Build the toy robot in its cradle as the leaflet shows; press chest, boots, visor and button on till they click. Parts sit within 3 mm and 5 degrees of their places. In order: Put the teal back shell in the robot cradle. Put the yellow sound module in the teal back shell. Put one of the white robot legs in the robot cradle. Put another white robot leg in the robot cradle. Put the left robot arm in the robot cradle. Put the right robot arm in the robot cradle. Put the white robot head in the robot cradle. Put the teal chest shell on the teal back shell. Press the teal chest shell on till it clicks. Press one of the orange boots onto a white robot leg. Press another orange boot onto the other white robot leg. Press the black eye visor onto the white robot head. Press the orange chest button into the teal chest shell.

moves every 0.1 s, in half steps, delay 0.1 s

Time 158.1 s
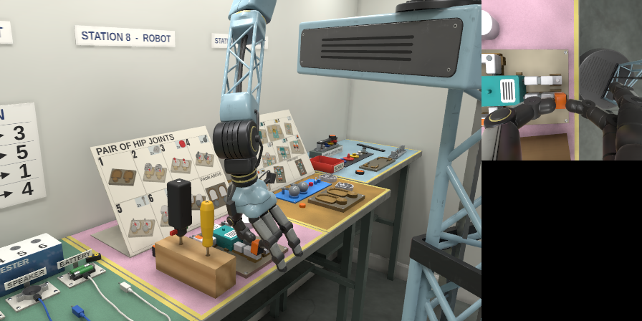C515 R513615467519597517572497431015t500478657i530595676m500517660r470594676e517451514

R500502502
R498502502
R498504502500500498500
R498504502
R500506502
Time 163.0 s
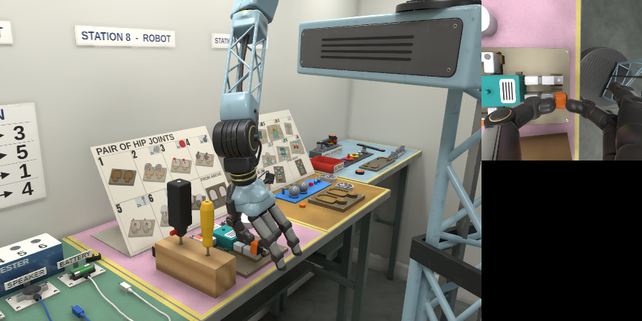C515 R512616467519597513573495432015t500478657i530595676m500517660r470594676e518451515

R500506500
R500500500
hold
hold
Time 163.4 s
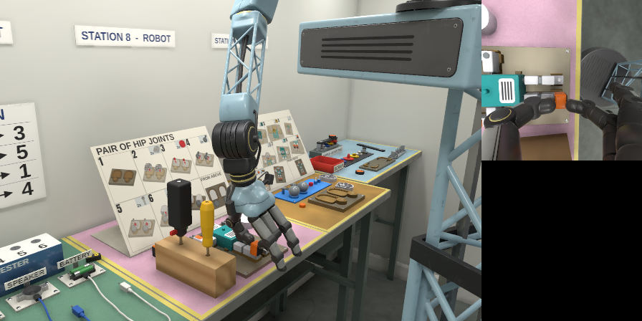C515 R512616467520597513573494432015t500478657i530595676m500517660r470594676e518451515

hold
hold
hold
R500496500
R502492500
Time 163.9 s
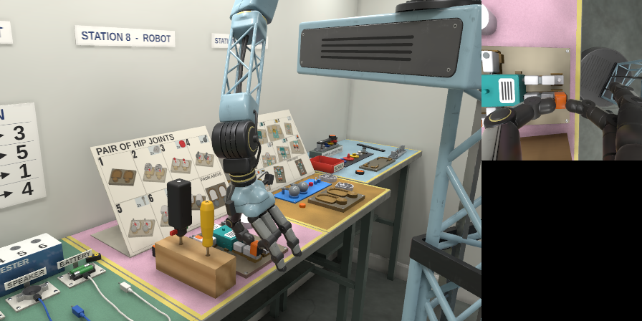C515 R512616467520597513573494432015t500478657i530595676m500517660r470594676e518451515

hold
R500496500
hold
R500500500
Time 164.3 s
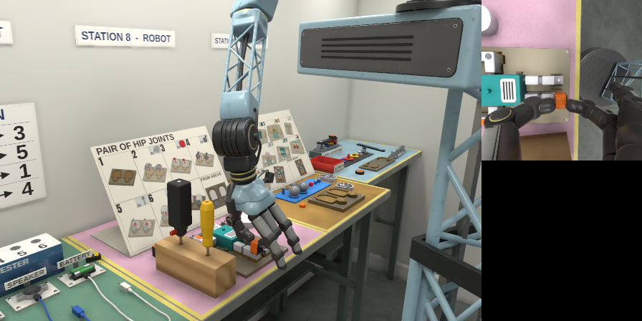C515 R512615467519597513573494432015t500478657i530595676m500517660r470594676e518450515

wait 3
R500502500
R502502502
R502504502498502500500m500483490
R502504502
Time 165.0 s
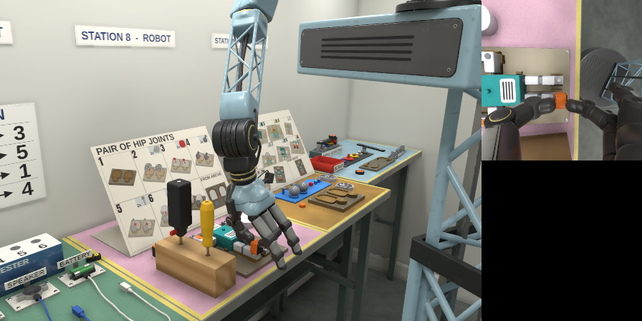C515 R512616467520597513573494432015t500478657i530595676m500517660r470594676e519450516

R500506502
R500506500
R500500500
hold
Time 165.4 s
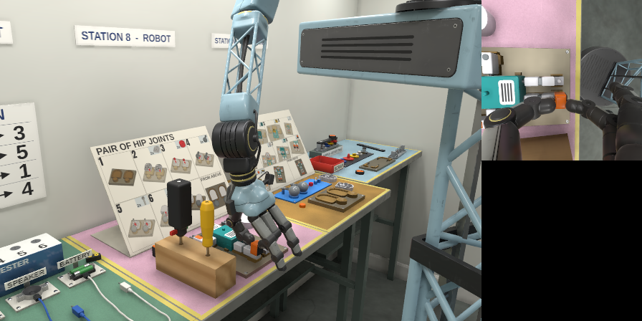C515 R512616468520597512573494431015t500478657i530595676m500517660r470594676e519451516

hold
hold
hold
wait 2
R500496500
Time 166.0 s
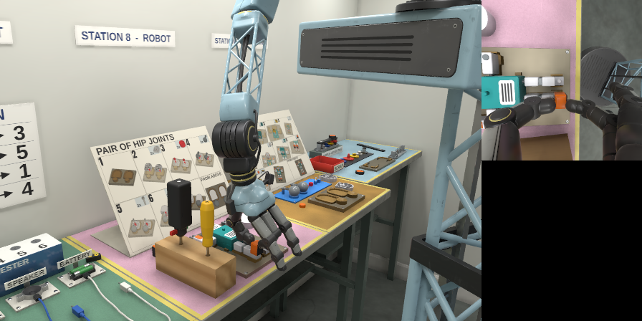C515 R512616468520597512573494431015t500478657i530595676m500517660r470594676e519451516

R500492500
hold
R502496498
hold
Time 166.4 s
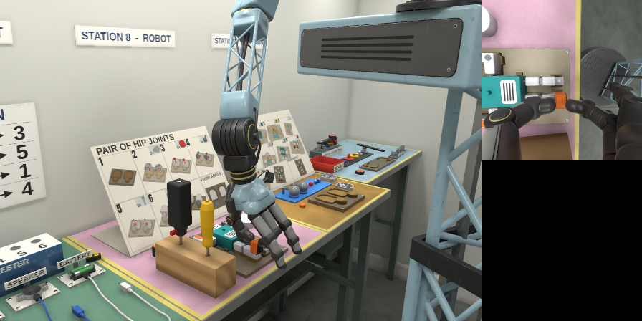C515 R512615468520597512573494431015t500478657i530595676m500517660r470594676e519450516

R500500500
hold
R500502500
hold
R500504498
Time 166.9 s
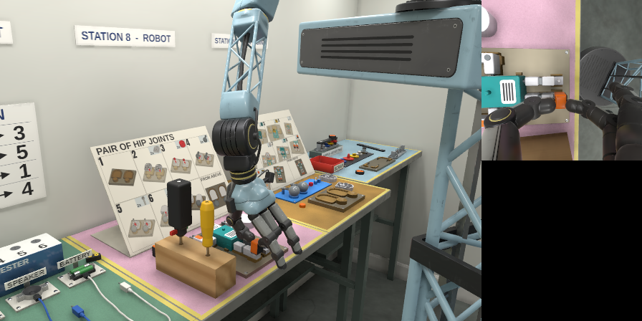C515 R512615468520597512573494431015t500478657i530595676m500517660r470594676e519450516

R500504498502500500500
R500504498
R500504498
R500506500
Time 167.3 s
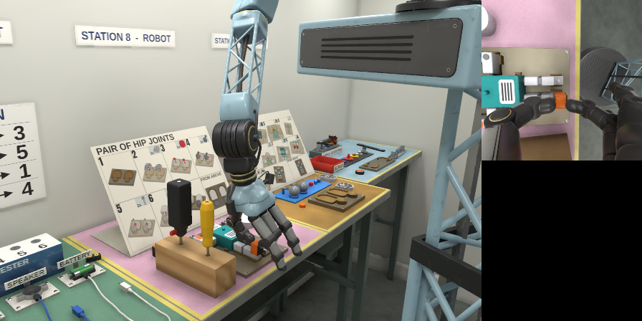C515 R512616467520597513573494431015t500478657i530595676m500517660r470594676e518451515

R500500500
hold
hold
hold
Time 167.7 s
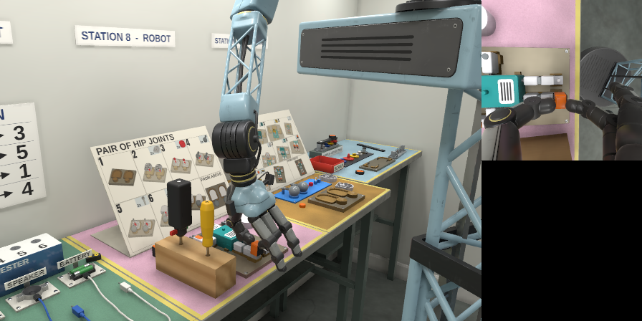C515 R512616467520597513573494431015t500478657i530595676m500517660r470594676e518451515

hold
hold
hold
R500496502
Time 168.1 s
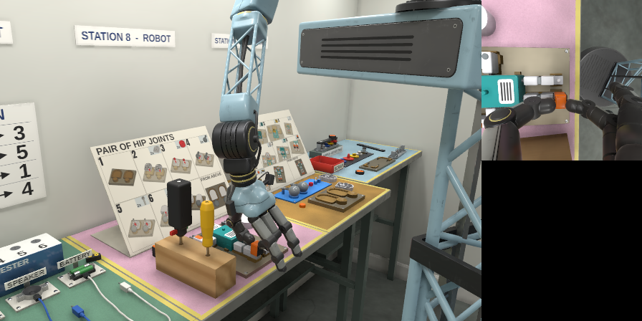C515 R512616467520597513573494431015t500478657i530595676m500517660r470594676e518451515

R500492502
R500492500
hold
hold
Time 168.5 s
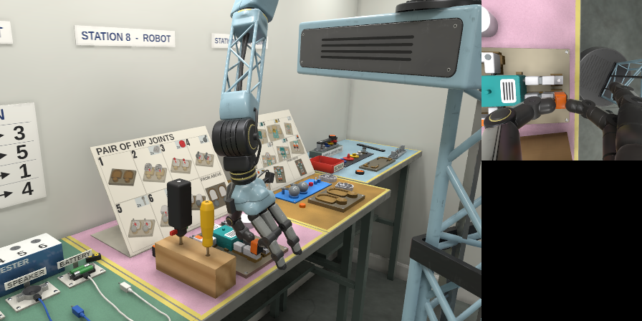C515 R512615467520597513573494431015t500478657i530595676m500517660r470594676e519450515

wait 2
R500502500
hold
R500504500498500502500
R498504500
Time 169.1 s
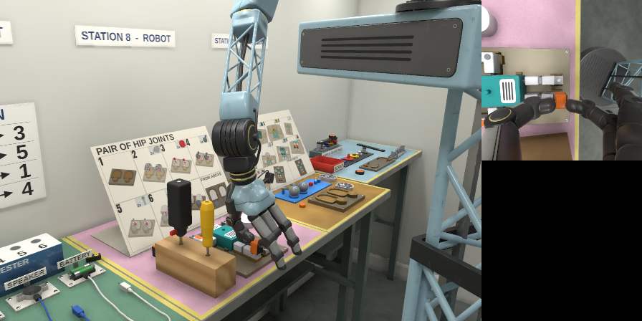C515 R512616467519597512573494431015t500478657i530595676m500517660r470594676e519450516

R500506500
R500506500
R500506500
R500500500
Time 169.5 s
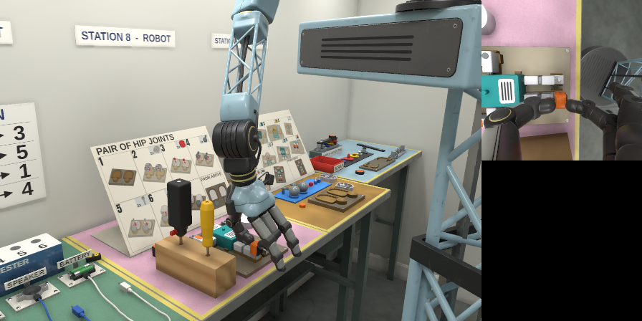C515 R512617467519597512573494431015t500478657i530595676m500517659r470594676e519451516

hold
hold
hold
hold
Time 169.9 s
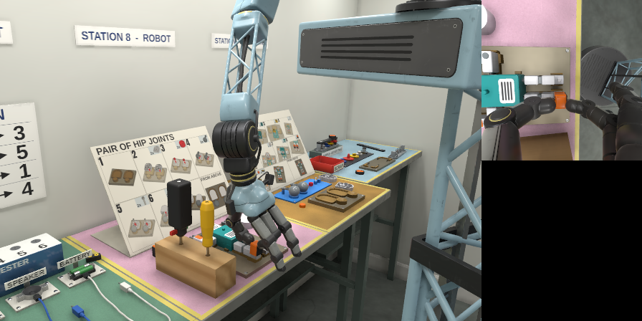C515 R512616467519597512573494431015t500478657i530595676m500516660r470594676e519451516

hold
R500496500
R500492500
R500492500
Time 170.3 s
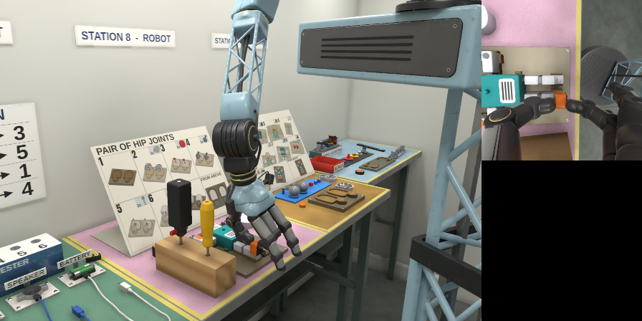C515 R512616467519597512573494432015t500478657i530595676m500516660r470594676e519450516

hold
hold
hold
R504500501
R508500499
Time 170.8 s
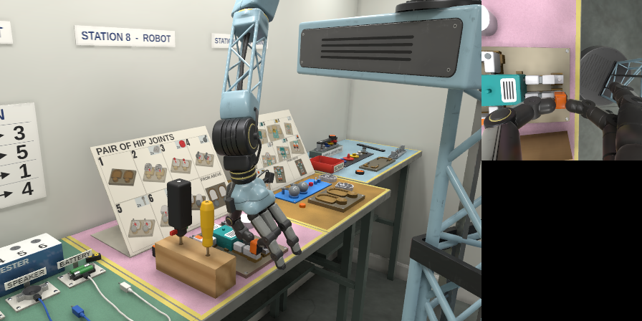C515 R512615467519597512573494432015t500478657i530595676m500516660r470594676e519450516

hold
R502500500
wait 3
R500502500
R498504502
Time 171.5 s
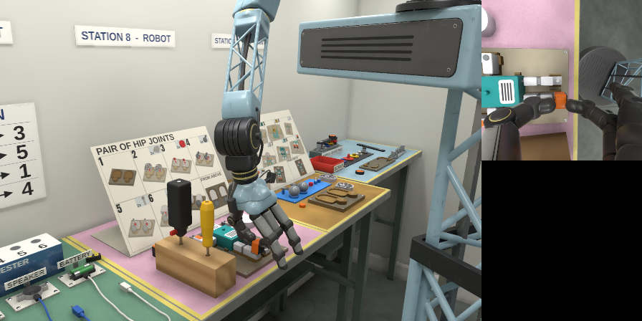C515 R513615467519597512573494431015t500478657i530595676m500516660r470594676e520450516

hold
R498504502
hold
R500506500
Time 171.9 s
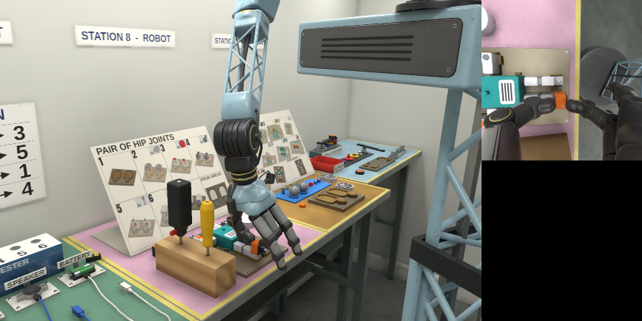C515 R512616467519597512573494431015t500478657i530595676m500516660r470594676e519451516

R500506500
R500500500
hold
hold
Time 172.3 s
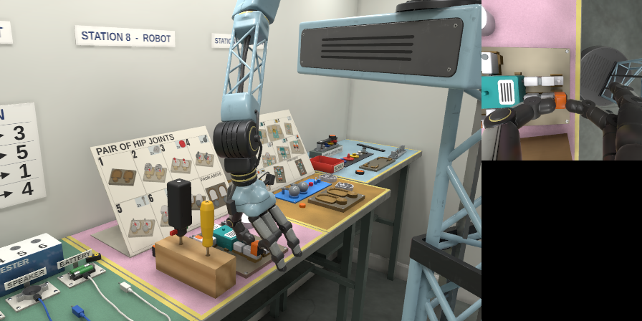C515 R512617467519597512573494432015t500478657i530595676m500517660r470594676e519451516

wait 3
R500496500
R500492500
R500492500
hold
